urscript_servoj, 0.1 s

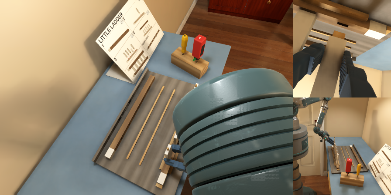R joints -51 68 136 28 -71 14, 392 269 122, 75 21 -63, -27 96 -1, 33. Torso joints 415. Base. Camera 301 381 800, 41 -32 -85, -75 -66 -11
servoj([-0.8887, 1.1827, 2.3694, 0.4935, -1.2422, 0.2391])
rq_move(160)
set_torso([0.415])
set_base([0.000, 0.000, 0.0000])

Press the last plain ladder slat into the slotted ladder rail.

servoj([-0.9118, 1.2451, 2.3427, 0.5221, -1.3104, 0.2642])
rq_move(199)
set_base([0.000, 0.000, 0.0001])
